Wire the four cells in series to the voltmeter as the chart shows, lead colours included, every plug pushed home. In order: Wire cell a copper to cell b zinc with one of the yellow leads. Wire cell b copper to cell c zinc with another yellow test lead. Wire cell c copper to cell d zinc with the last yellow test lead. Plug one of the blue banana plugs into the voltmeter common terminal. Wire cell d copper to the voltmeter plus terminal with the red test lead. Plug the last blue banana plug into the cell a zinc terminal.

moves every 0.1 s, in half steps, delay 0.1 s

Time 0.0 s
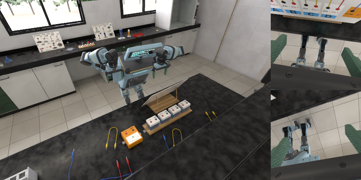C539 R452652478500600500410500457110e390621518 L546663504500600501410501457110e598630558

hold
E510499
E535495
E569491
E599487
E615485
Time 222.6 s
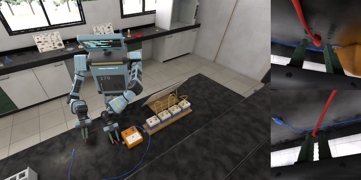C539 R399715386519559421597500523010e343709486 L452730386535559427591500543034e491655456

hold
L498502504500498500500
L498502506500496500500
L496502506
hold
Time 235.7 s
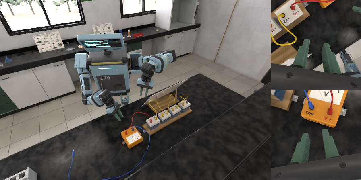C539 R463698418544586476451501413026e388694469 L505662441490599494402491520026e562613502

R506500522500500502500 L497530552538466483500
R506500518 L502518532530476484500
L502508514516490492500
hold
hold
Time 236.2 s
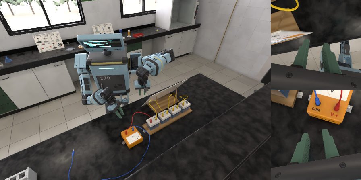C539 R464698422544587476450501413026e388694469 L505668450500599517400501497026e558611498

L500500500500500500500
B501498497
B506492488
B511484476
B516476464
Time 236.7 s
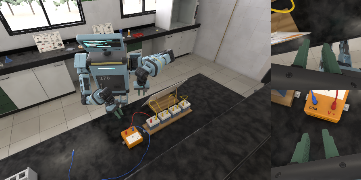C539 R458698419542587474447500415026e382694469 L499668446501599517400500501026e553611491

B520471456
B522468453
B521469454
B518473459
B514479468
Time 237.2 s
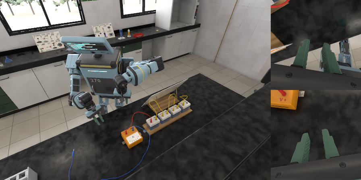C539 R416698405538587467433501426026e354694467 L462668424504598517402501519026e526611461

B509487480
B504494490
B506495488
B515488475
B524478459
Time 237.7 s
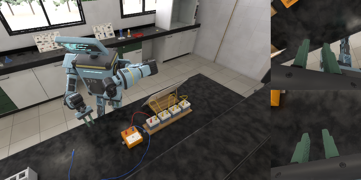C539 R406697403535587464429500430026e343694468 L453668419504599516403500524026e515611449

B531471448
B533469444
B530472448
B524478458
B515487474
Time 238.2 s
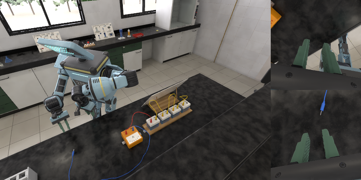C539 R361698393529587459417501444026e315694470 L410668400508598515409501542026e479611419

B507494488
B509495486
B520490471
L494502497 B533483453
R484508491502500499500 B540477443
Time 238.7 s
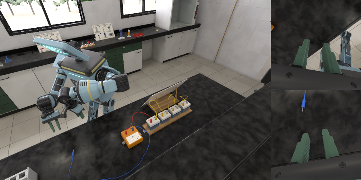C539 R343697391524587456412500453026e302694471 L392667394509599514414500551026e461611405

R487506494 B542476442
B536480449
B525486463
B512494482
hold
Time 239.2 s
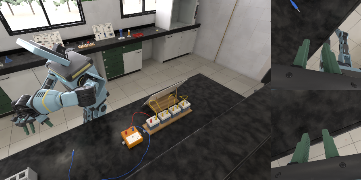C539 R305698389517587453406501467026e280694475 L354668383512598513423501564026e426611384

hold
hold
hold
hold
hold
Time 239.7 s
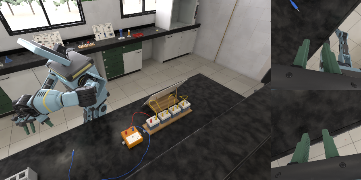C539 R307698389517587453406501467026e281694475 L356668384512599513423501564026e427611384

hold
L519516494512484492508
L535536486524466485500
L549560471528460484500
L557574462528462487500e531564484
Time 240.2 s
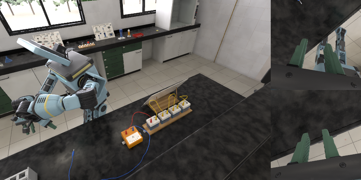C539 R307698389517587453406501467026e280694475 L364677380515594532410500544034e430616383

L560582457528462490500e535572486
L558586454528462492500e529572488
L548588454529462494500e521568490
L538586455530462495500
L528580458531462497500
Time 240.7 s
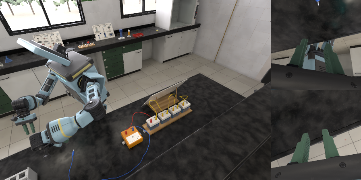C539 R307698389517587453406501467026e280694475 L377700368504579561400498509034e436635379

L517574465533462498500e481560487
L506570476536462499500e477564488
L500560487533466498500e477564491
L498536494520480499500
L499510498506492500500
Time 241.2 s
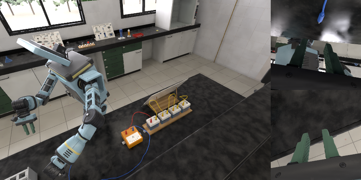C539 R307698389517587453406500467026e280694475 L379714363486562577402500482034e430650377

hold
L498500501500500500500
hold
hold
L500520506500502500500
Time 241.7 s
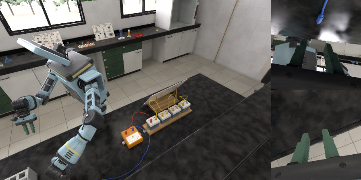C539 R307698389517587453406501467026e280694475 L378715363485562577402500482034e430650377

L499542514500504500500
L497552518500506500500
L496550517500506500500
L498544513
L499538511
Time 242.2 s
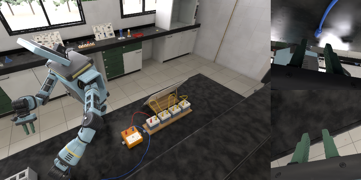C539 R307698389517587453406501467026e280694475 L378727367489561578401500486034e427655376

L499526508
L500514506
L498506501
hold
L500500500
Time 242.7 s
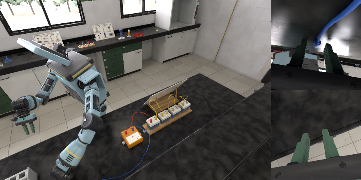C539 R307698389517587453406501467026e280694475 L377730368489561578401500486034e427657376

hold
L500500500500500500466
hold
L500500500
hold
hold
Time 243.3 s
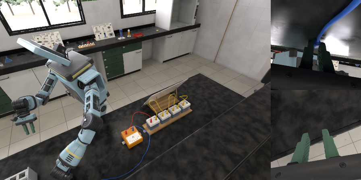C539 R307698389517587453406501467026e280694475 L378730368489561578401500486011e427657376

hold
R498500501500498500500 L500496500498500501500
R492498509500488497500 L500472497493502504500
R483496520500478497500 L499448496487506509500e532462504
R469496532499476496500 L499444490477512519500e542456509
R458498541498478494500 L500452482469520526500
